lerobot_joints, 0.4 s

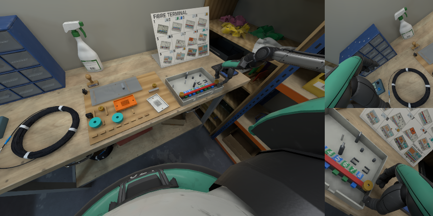R joints 46 92 -59 94 101 -37 -17, 462 -500 954, 0 0 -100, 98 21 0, 36, tips 33 21 124, 19 74 125, 6 71 125, -10 41 66, -22 39 59. L joints 94 86 -41 117 89 -105 37, 362 376 1302, 0 -1 -100, -99 -16 0, 96, tips 15 12 123, 21 -106 124, 4 -106 125, -13 -107 122, -28 -104 102. Torso joints 318. Base. Head -18 52. Camera 96 -24 1364, 54 -19 -82, -30 -95 2
{"right_j1.pos": 45.9, "right_j2.pos": 92.5, "right_j3.pos": -59.0, "right_j4.pos": 93.6, "right_j5.pos": 101.0, "right_j6.pos": -37.4, "right_j7.pos": -16.8, "right_grip.pos": 37, "right_thumb_x.pos": 32.9, "right_thumb_y.pos": 21.3, "right_thumb_z.pos": 123.8, "right_index_x.pos": 19.2, "right_index_y.pos": 73.5, "right_index_z.pos": 125.4, "right_middle_x.pos": 6.3, "right_middle_y.pos": 70.5, "right_middle_z.pos": 124.8, "right_ring_x.pos": -9.9, "right_ring_y.pos": 40.6, "right_ring_z.pos": 66.2, "right_little_x.pos": -21.5, "right_little_y.pos": 39.3, "right_little_z.pos": 59.3, "left_j1.pos": 93.6, "left_j2.pos": 86.1, "left_j3.pos": -40.9, "left_j4.pos": 116.7, "left_j5.pos": 89.0, "left_j6.pos": -105.2, "left_j7.pos": 36.6, "left_grip.pos": 100, "left_thumb_x.pos": 15.1, "left_thumb_y.pos": 12.0, "left_thumb_z.pos": 123.1, "left_index_x.pos": 21.1, "left_index_y.pos": -105.7, "left_index_z.pos": 124.2, "left_middle_x.pos": 4.0, "left_middle_y.pos": -106.2, "left_middle_z.pos": 125.3, "left_ring_x.pos": -12.5, "left_ring_y.pos": -106.9, "left_ring_z.pos": 121.5, "left_little_x.pos": -28.1, "left_little_y.pos": -104.4, "left_little_z.pos": 102.2, "t1.pos": 318.5, "forward.pos": 0.0, "left.pos": 0.0, "turn_left.pos": 0.0, "pan.pos": -17.6, "tilt.pos": 51.9}

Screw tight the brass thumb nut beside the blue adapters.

{"right_j1.pos": 46.1, "right_j2.pos": 91.9, "right_j3.pos": -58.9, "right_j4.pos": 92.9, "right_j5.pos": 104.1, "right_j6.pos": -38.3, "right_j7.pos": -21.4, "right_grip.pos": 10, "right_thumb_x.pos": 20.5, "right_thumb_y.pos": 40.6, "right_thumb_z.pos": 119.8, "right_index_x.pos": 22.4, "right_index_y.pos": 65.6, "right_index_z.pos": 123.6, "right_middle_x.pos": 6.2, "right_middle_y.pos": 62.3, "right_middle_z.pos": 122.8, "right_ring_x.pos": -9.9, "right_ring_y.pos": 40.6, "right_ring_z.pos": 63.2, "right_little_x.pos": -21.0, "right_little_y.pos": 39.3, "right_little_z.pos": 56.8, "left_j1.pos": 93.6, "left_j2.pos": 86.1, "left_j3.pos": -40.9, "left_j4.pos": 116.6, "left_j5.pos": 88.9, "left_j6.pos": -105.2, "left_j7.pos": 36.5, "left_grip.pos": 100, "left_thumb_x.pos": 15.1, "left_thumb_y.pos": 12.0, "left_thumb_z.pos": 123.1, "left_index_x.pos": 21.1, "left_index_y.pos": -105.7, "left_index_z.pos": 124.2, "left_middle_x.pos": 4.0, "left_middle_y.pos": -106.2, "left_middle_z.pos": 125.3, "left_ring_x.pos": -12.5, "left_ring_y.pos": -106.9, "left_ring_z.pos": 121.5, "left_little_x.pos": -28.1, "left_little_y.pos": -104.4, "left_little_z.pos": 102.2, "t1.pos": 318.5, "forward.pos": -0.2, "left.pos": 0.1, "turn_left.pos": 0.0, "pan.pos": -17.6, "tilt.pos": 51.9}
